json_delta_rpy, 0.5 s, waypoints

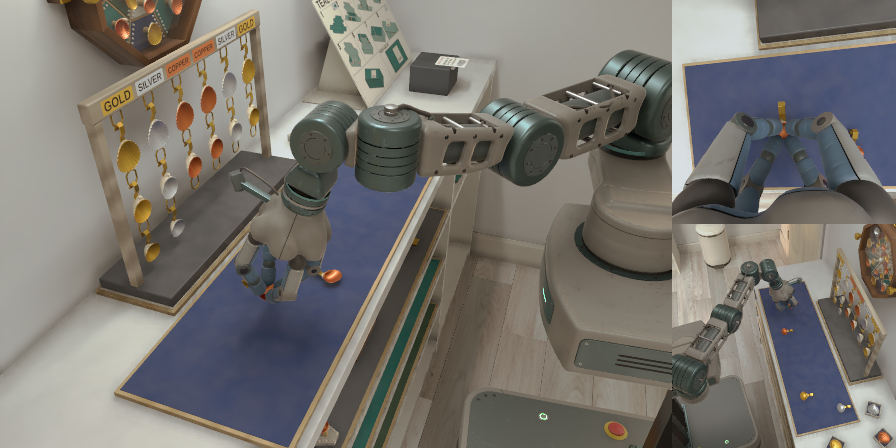R 557 168 75, 35 1 -94, -78 -55 -30, 11, tips 0 -16 157, 15 0 156, 0 14 156, -15 0 157. Base. Camera 287 772 631, 22 -79 -57, -97 -26 -2

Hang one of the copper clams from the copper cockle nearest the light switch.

{"arm": {"position": {"x": 37.7, "y": -29.6, "z": 9.1}, "rotation": {"roll": -0.8, "pitch": -5.0, "yaw": -2.7}, "grip": 0.00, "thumb": {"thumb_x": 0.0, "thumb_y": 5.0, "thumb_z": -2.1}, "index": {"index_x": -6.1, "index_y": 0.0, "index_z": -3.0}, "middle": {"middle_x": 0.0, "middle_y": -7.0, "middle_z": -3.0}, "ring": {"ring_x": 9.0, "ring_y": 0.0, "ring_z": -5.0}}}
